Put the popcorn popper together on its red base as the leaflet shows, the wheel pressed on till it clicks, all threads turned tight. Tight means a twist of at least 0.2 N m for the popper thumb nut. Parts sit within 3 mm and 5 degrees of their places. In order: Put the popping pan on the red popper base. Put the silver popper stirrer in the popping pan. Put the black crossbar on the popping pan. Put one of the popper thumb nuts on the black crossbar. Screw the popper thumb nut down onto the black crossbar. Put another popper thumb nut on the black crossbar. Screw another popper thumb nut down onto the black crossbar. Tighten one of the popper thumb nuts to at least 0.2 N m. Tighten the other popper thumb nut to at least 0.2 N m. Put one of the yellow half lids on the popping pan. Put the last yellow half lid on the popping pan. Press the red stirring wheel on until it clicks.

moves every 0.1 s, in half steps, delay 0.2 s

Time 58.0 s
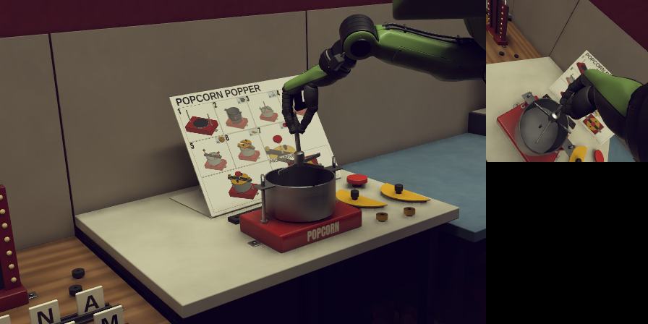C516 R524573564491599506418489556000t514541623i525554625m505547623r490543556e622542553

hold
hold
R500510500500498500500
R497524499499498498500
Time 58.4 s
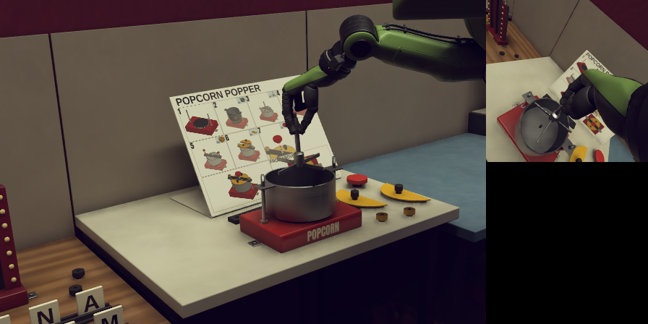C516 R524573564491599506418489556000t514541623i525554625m505547623r490543556e622542553

R497538499497496499500
R499544498498494501500
R502546499500494500500
R502540499500494500500
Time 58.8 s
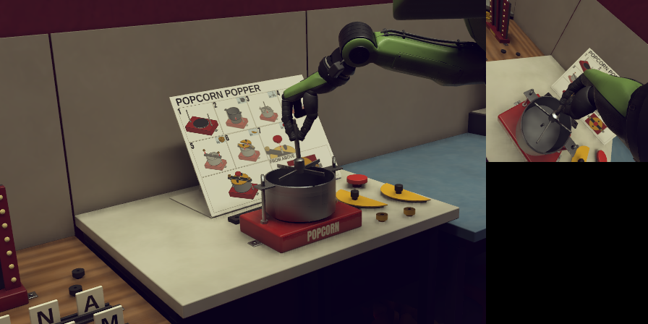C516 R523577564492599506417490554000t514541623i525554625m505547623r490543556e622543551

R500532500
R499526498500496500500
R499520498
R500516500500498500500
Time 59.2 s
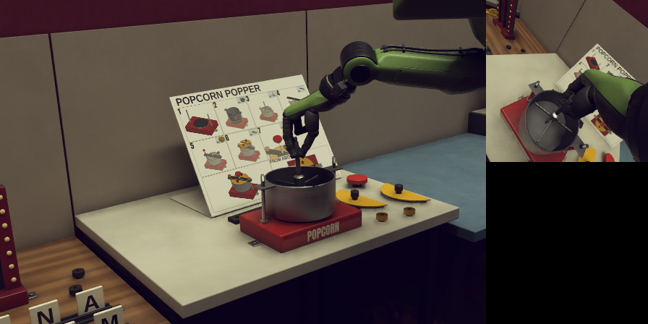C516 R524587564491600505415490551000t514541623i525554625m505547623r490543556e623543547

hold
hold
hold
R499500498
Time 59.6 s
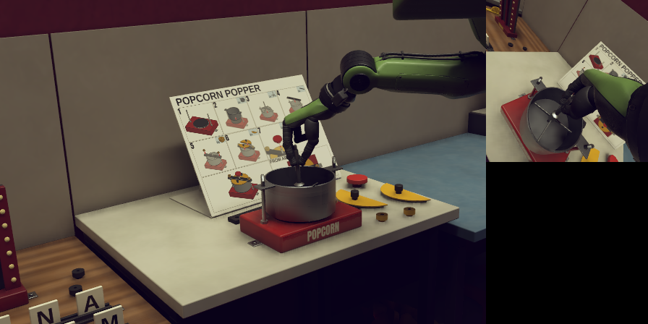C516 R524590564491600505414490550000t514541623i525554625m505547623r490543556e623544546

R499504498
R499508498
R500510500
R500510500500498500500
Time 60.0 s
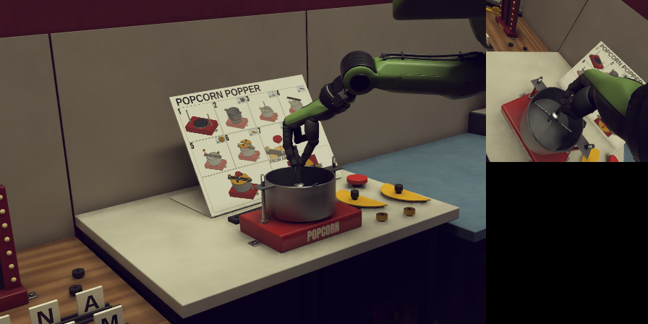C516 R524591564491600505414490550000t514541623i525554625m505547623r490543556e623544545

R502510499
R503510501
R503510503
R503510503
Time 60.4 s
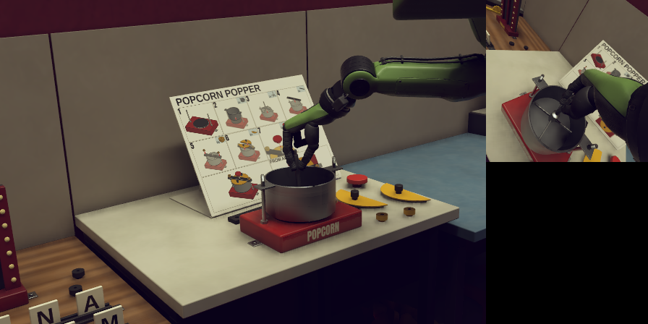C516 R524593564491600505413490549000t514541623i525554625m505547623r490543556e623544544

R503510503
R503510503
R503508501
R503506501
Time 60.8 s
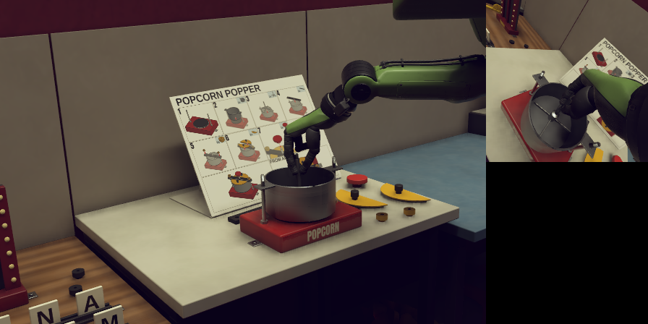C516 R524595565491600505413490549000t514541623i525554625m505547623r490543556e624544544

hold
hold
hold
Rt502508497i498494498m500499499
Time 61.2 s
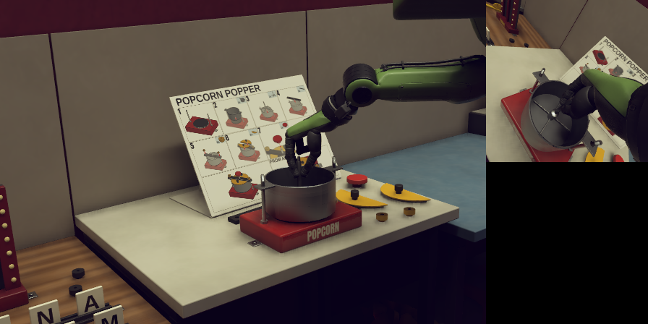C516 R525596565491600505413490549000t514541623i525554625m505547623r490543556e624544544

Rt501500499i499501499m501507501r500499504
Rt501491501i500508500m501515502r500498508
Rt501487501i501511500m501518502r500499507
Ri500510500m501517502r500499506
Ri499506500
Ri499501500m500502500
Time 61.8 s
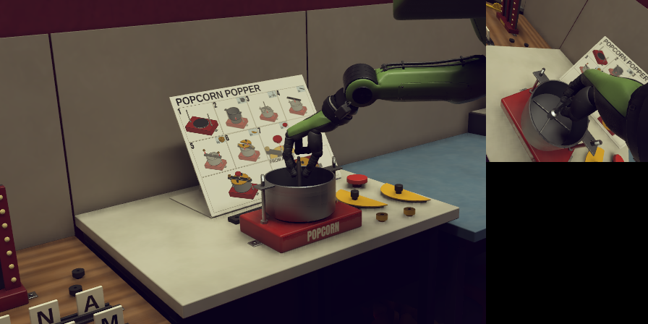C516 R525596565491600505413490549012t515534624i525562625m506560624r490541563e624544544

Rm500499500
hold
hold
R500488500t500492500i500508500m500508500
R500476500500502500500t500488500i500512500m500511500
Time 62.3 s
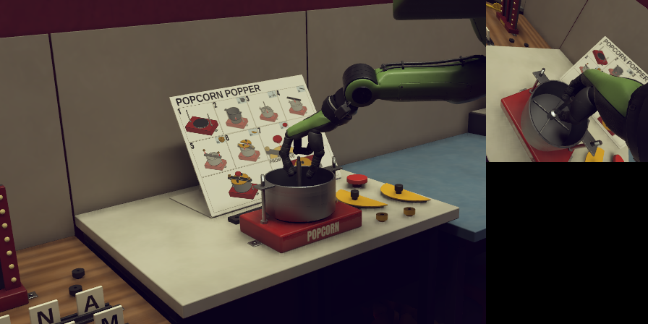C516 R525596565491600505413490549024t515527624i524566625m507567625r490540566e624544544

R500464500
R500456500500504500500
R507452506499510496500
R514454514499514492500
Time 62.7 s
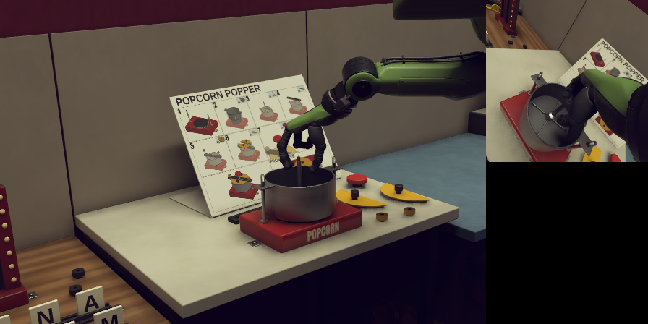C516 R525591565491599505414490550046t515517624i524577625m507577625r490540566e624542548

R522462526501520487500
R528472534502526482500
R530476540502532482500
R527474543503534484500
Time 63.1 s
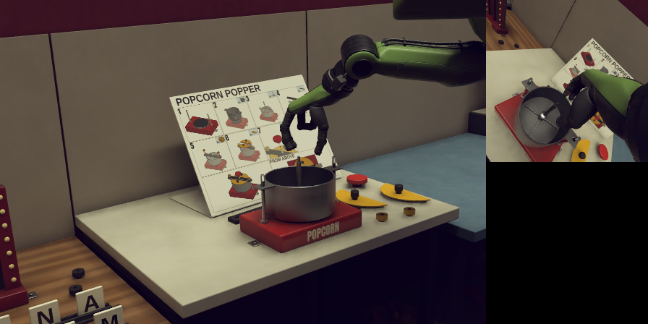C516 R528583568497600505419494558048t515515624i524578625m507578625r490540566e624540554

R521472545504534488500
R514474548505534492500
R499482554506536498500
R483492562505534502500
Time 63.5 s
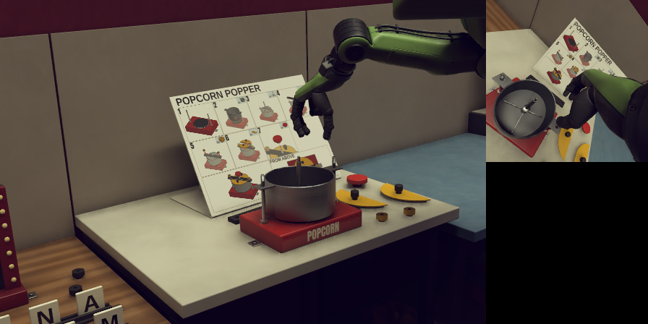C516 R534577578510599506437501578048t515515624i524578625m507578625r490540566e618537564

R461516566503526507500
R446540567500516511500
R445562559498506511500
R450574549497496510500
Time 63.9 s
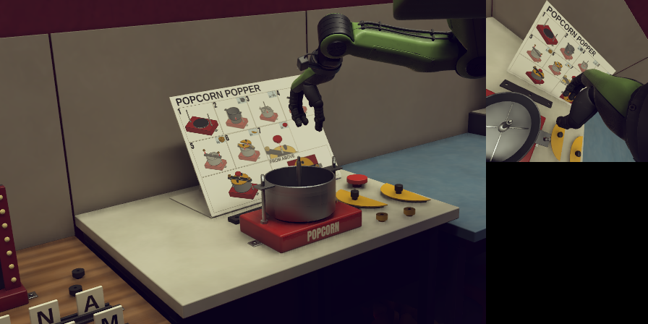C516 R529578591508599506455498589048t515515624i524578625m507578625r490540566e609540567

R460580536496488508500
R469584526498486507500
R479584518498484505500
R486582514500482504500
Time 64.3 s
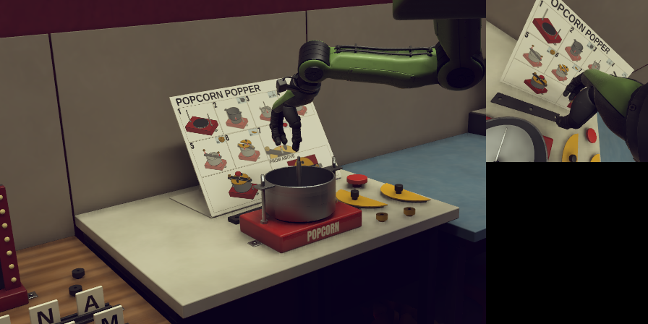C516 R519591599503600504454498589048t515515624i524578625m507578625r490540566e604544564

R492570507501484502500
R497554503501488502500
R500530500
hold
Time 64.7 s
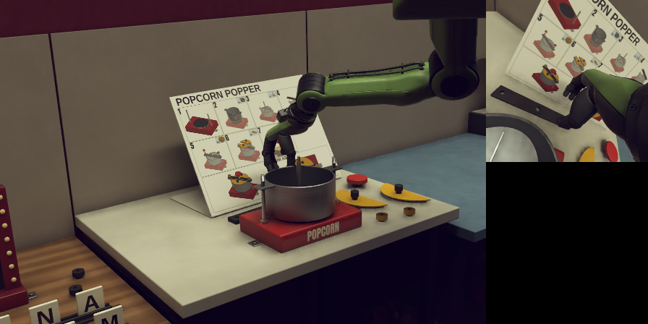C516 R516608602501600502444498583048t515515624i524578625m507578625r490540566e600547560

R502500499500500500500
hold
R500502500
R500516500498500501500
R498532501
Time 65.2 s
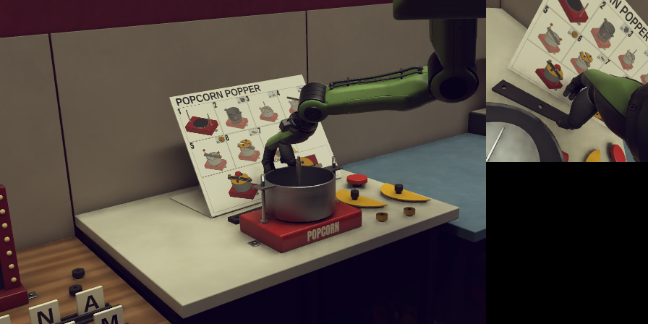C516 R516612602500600502442498581048t515515624i524578625m507578625r490540566e599548559

R498540501498498501500
R500540500498496501500
R502536499500496500500
R500530500500496500500
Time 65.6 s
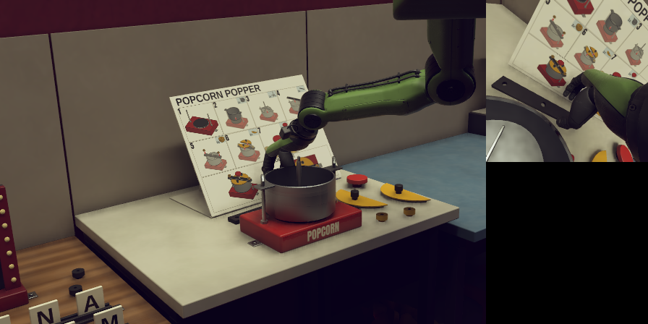C516 R515618602500600501441499581048t515515624i524578625m507578625r490540566e597550557

R500524500500496500500
R500520500
R500512500500498500500
hold
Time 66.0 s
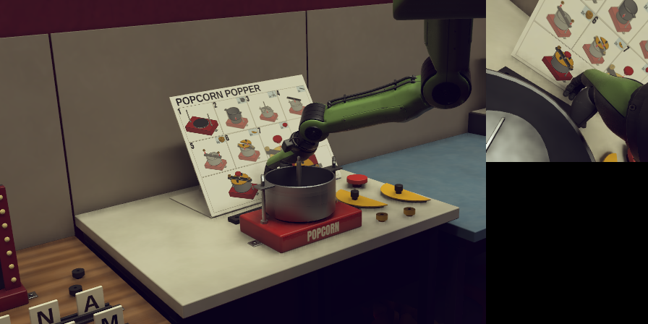C516 R516624602500600501439500579048t515515624i524578625m507578625r490540566e595550556

R500500500
hold
Rt500504500i500496500m500496500
R500502500t500505500i500495500
Rt500505500i500495500m500495500
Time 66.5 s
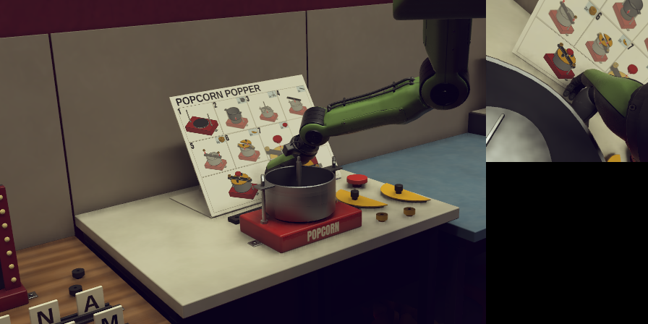C516 R516626602500600501438499579046t515516624i524577625m507577625r490540566e594551555

Rt500504500i500495500m500496500
Ri500495500m500496500
R500502500t500503500i500495500m500496500
Rt500503500i500495500m500496500
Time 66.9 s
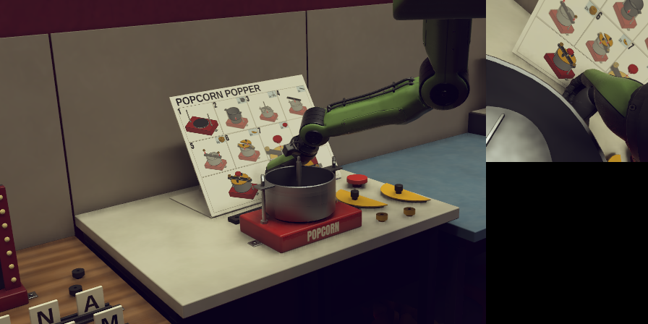C516 R516626602500600501438500579035t515521624i524570625m507571625r490540566e594551555

Rt500504500i500495500m500496500
Rt500504500i500495500m500496500
Rt500505500i500499500m500496500
Rt501500500m500495500
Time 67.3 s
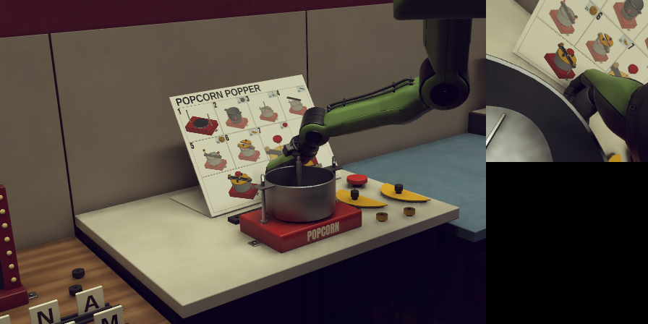C516 R516626602500600500438500579029t515522624i524566626m507567625r490540566e594551555

R501502502t501506499i499496499m500498499
Rt502519495i498489497m499493497r500500498
Rt503532490i498484495m499488494r500500497
Rt503535487i498483494m499486493r500500497
Ri497482494m499485494r500500497
Rr500500497
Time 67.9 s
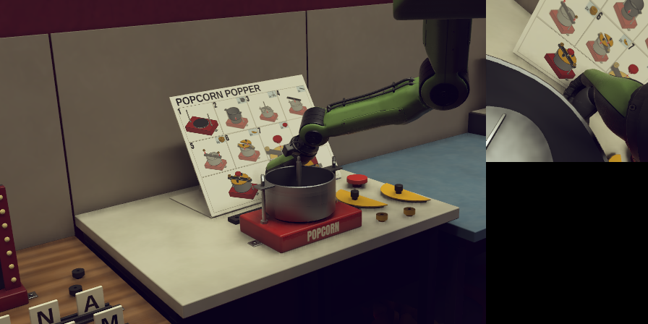C516 R516626602500600500438500579025t515524624i524564625m506564625r490540564e594551555

Rr500500497
R501500502m500484493r500501497
R501490502500502500500
R501478502500504500500r500501497
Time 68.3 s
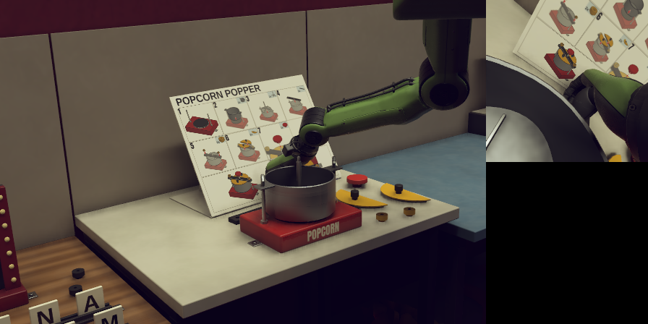C516 R515626602500600501438499579024t514525624i523564626m506564625r490541560e594551555

R500464500500506500500
R499454498500508500500
R496440501500510500500m498484493r500501499
R491430504499514498500
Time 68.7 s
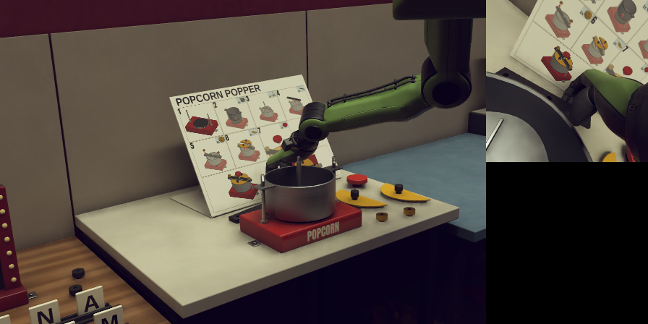C516 R516621602500600500441500581024t514525624i523564626m507564625r490542556e597550557

R487422505499518498500
R485418506499522498500
R487416505500522500500
R489416504500522500500
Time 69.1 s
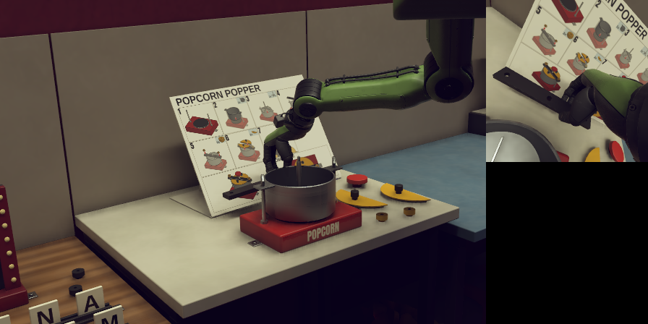C516 R514606603501600501450500587024t514525624i523564626m506564625r490543556e597547561

R493416503499524498500
R494416502499524498500
R500416500502524499500
R505418496502524499500
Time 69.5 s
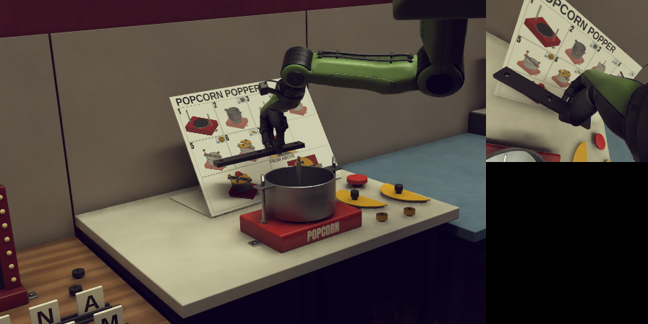C516 R512590604501600501464500593024t514525624i523564626m506564625r490543556e594546565

R511420494500524500500
R514428491500524500500
R514440491500520500500
R512456493502514499500
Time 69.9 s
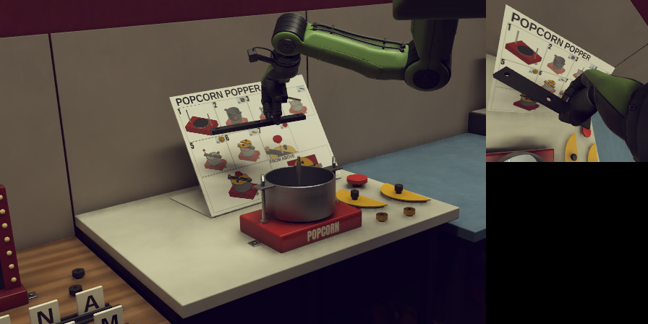C516 R514571603501600501483499599024t514525624i523564626m506564625r490543556e589543570

R507476497
R502492499500502500500
hold
R499500498
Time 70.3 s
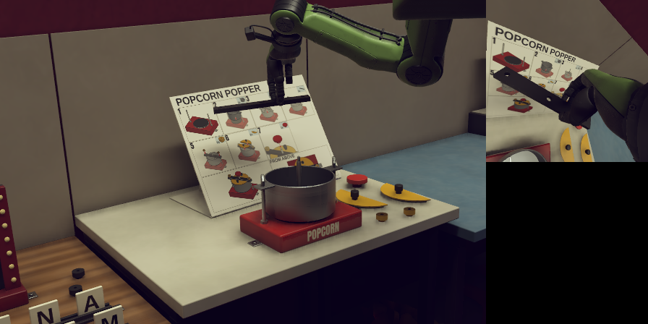C516 R516564602501600502491498600024t514525624i523564626m506564625r490543556e587542572

hold
B494500503
B482500510
B469500517
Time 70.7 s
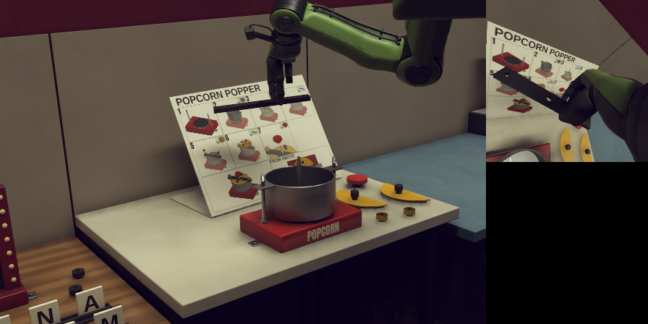C516 R516564602501600502492498600024t514525624i523564626m506564625r490543556e588542572

B458499523
B448499529
B440498533
B436498535
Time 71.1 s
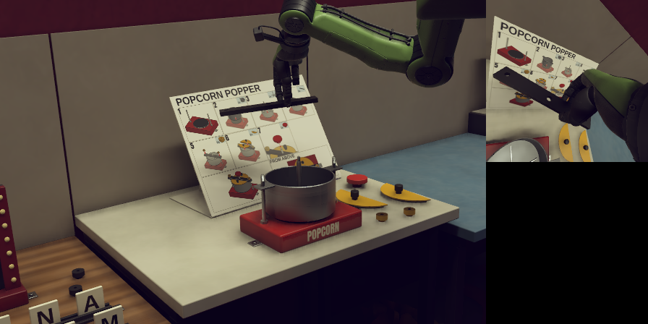C516 R522564594501600502486498599024t514525624i523564626m506564625r490543556e597542567

R500500500 B434498537
B434498536
B437498535
B442498531
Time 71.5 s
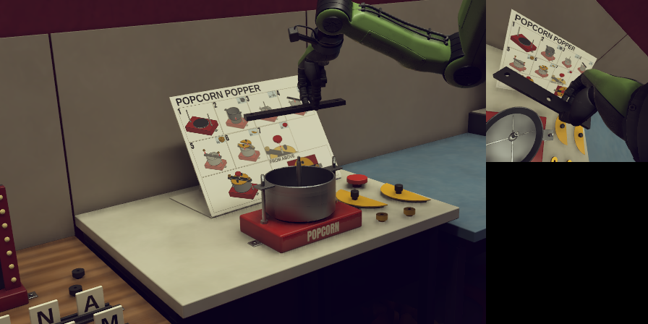C516 R535564582501600502478498597024t514525624i523564626m506564625r490543556e610542562

B450498527
B461499520
B474499513
B486500506
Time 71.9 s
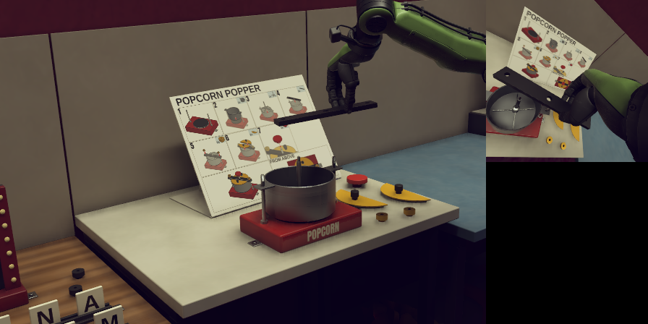C516 R550563569500600502467498595024t514525624i523564626m506564625r490543556e627542557

R494502500 B491500506
B483499513
B468499527
R507494497 B454498536
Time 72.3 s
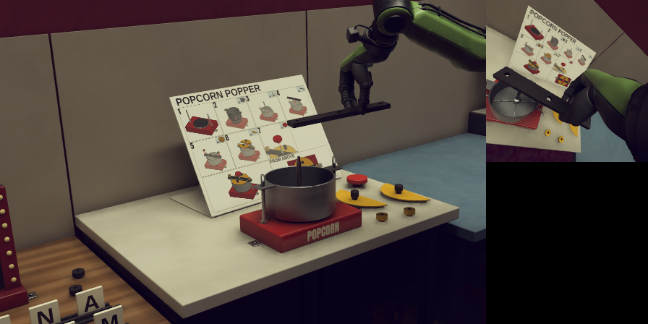C516 R553564567501600502465498594024t514525624i523564626m506564625r490543556e631542556

B447498541
B446498541
B453498536
R492504501 B465499528
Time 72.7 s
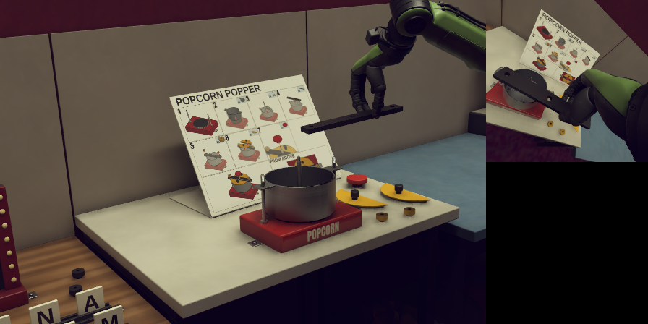C516 R561563556501600502457498590024t514525624i523564626m506564625r490543556e638542554

B482499514
R493504498
hold
hold
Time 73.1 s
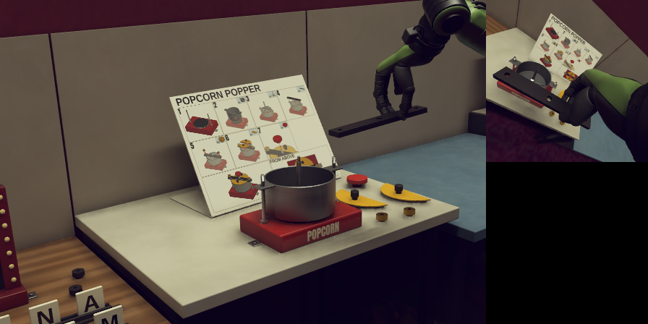C516 R569563549500600502449498586024t514525624i523564626m506564625r490543556e646542552

hold
hold
hold
hold
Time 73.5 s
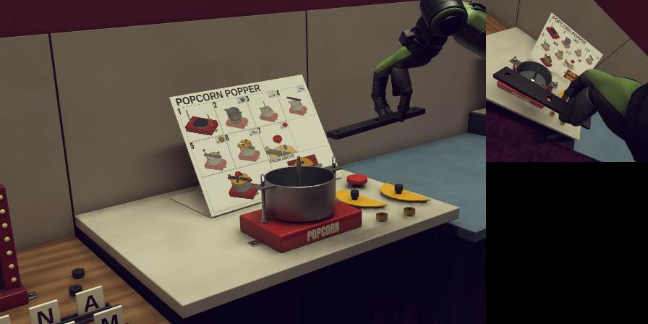C516 R568564549500600502450498586024t514525624i523564626m506564625r490543556e646542552

hold
R479506508
R462512518499500503500
R442514528
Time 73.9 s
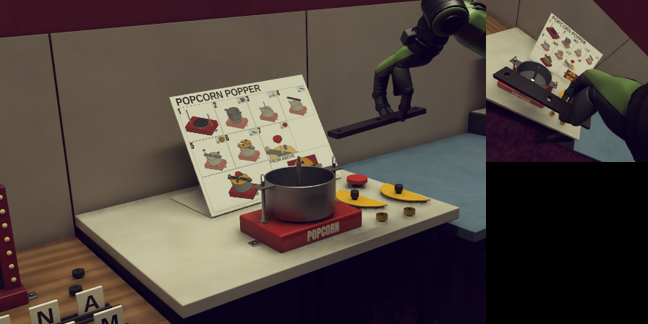C516 R568564549500600502449498586024t514525624i523564626m506564625r490543556e645542552

R430516535499498503500
R423516540500498504500
R424516543500500504500
R427514544498500505500
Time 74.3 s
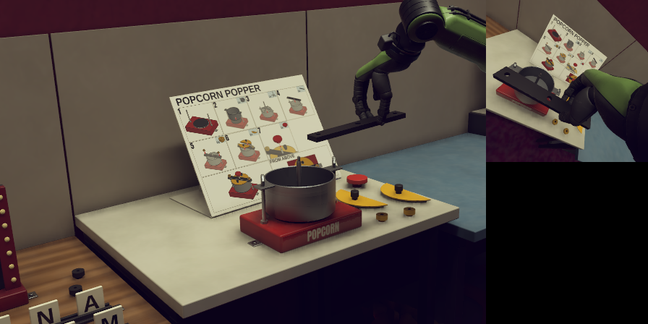C516 R555567555499600501449498586024t514525624i523564626m506564625r490543556e637541550

R431514543498498505500
R438518540498498507500
R444524538498496505500
R456530529500496504500
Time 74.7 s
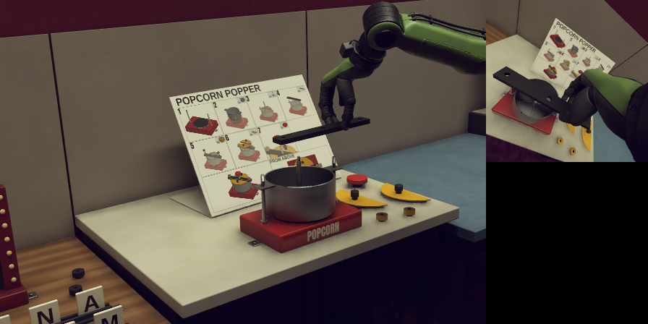C516 R542570563497600500449498586024t514525624i523564626m506564625r490543556e629539548

R469532520500494504500
R485532512499494503500
R494528507501494502500
R499524503
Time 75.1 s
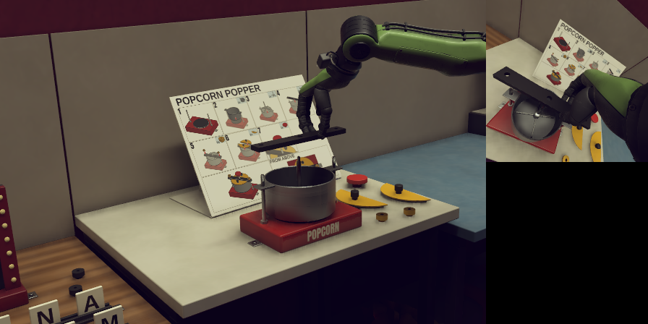C516 R532577569495600499446498584024t514525624i523564626m506564625r490543556e622536545

R502518499500496500500
R501510497
hold
hold
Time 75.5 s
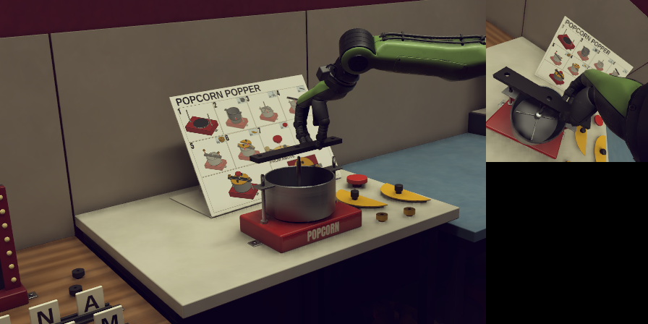C516 R531582570495600499444498583024t514525624i523564626m506564625r490543556e622537545

R500498500
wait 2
R502500506501502502500t503532488i498481493
R502500512
R504500509
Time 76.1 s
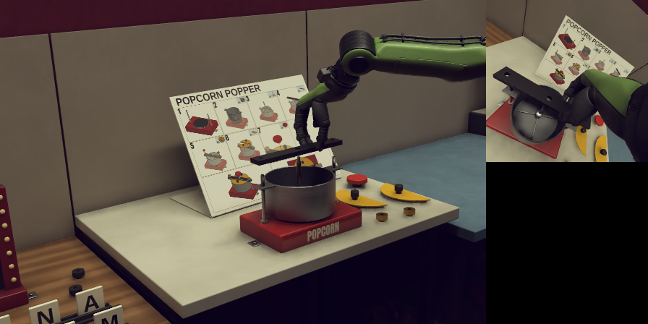C516 R531582570494600499444498583024t514525624i523564626m506564625r490543556e623537545

hold
hold
hold
R500502500497502499500
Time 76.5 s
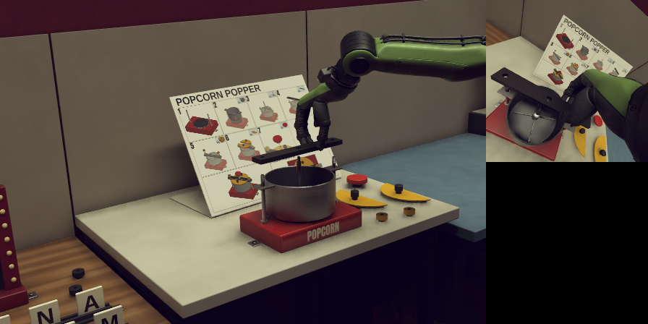C516 R531583571494600499444497583024t514525624i524564626m506564625r490543556e623537545

R500506500497506499500
R499508498496506500500
R499510498
R499510498
R500510500
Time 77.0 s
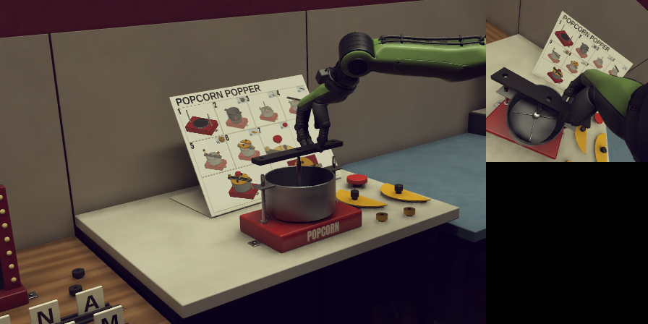C516 R532584571495600498447499585024t513525624i524564626m506564625r490543556e622537545

R500512500497500499500
R500512500
R499510498t505533488m499484492
R502510499
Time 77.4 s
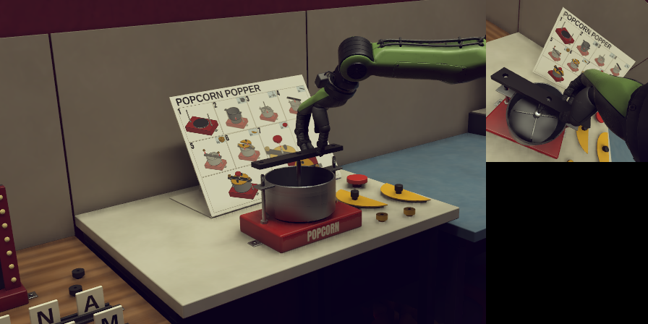C516 R531586571495600497447500585024t513525624i524564626m506564625r490543556e622537544

R502510499
R503512501
R502512499498500501500
R502512499
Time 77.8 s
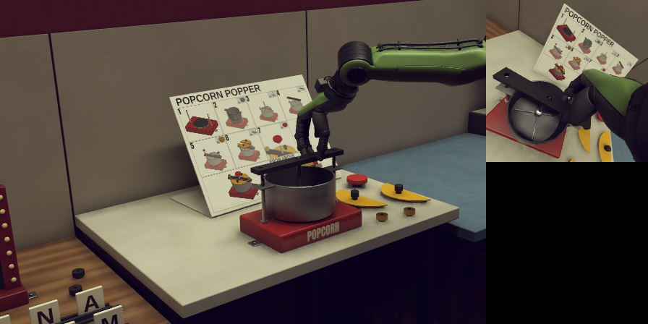C516 R532589571495600496447501585024t514525624i524564626m505564625r490543556e622537544

R502512499
R500510500
R500510500498500501500
R500512500
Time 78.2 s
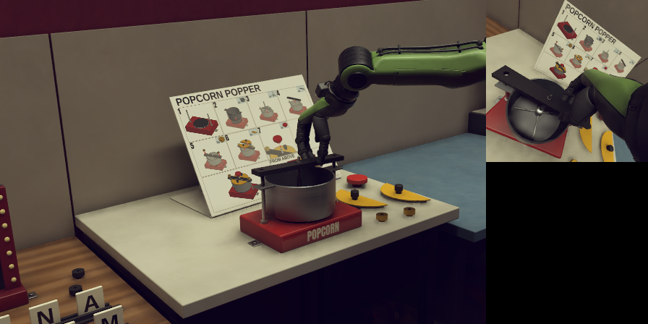C516 R532592571495600495447501585024t514525624i524564626m505564625r490543556e622537543

R502512499
R500512500
R500512500
R500500500500500500500 B500500500
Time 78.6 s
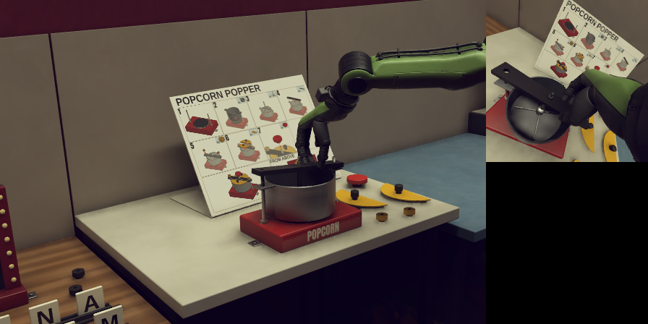C516 R532594571494600495447502585024t514525624i524563626m505564625r490543556e621537543

hold
hold
hold
hold
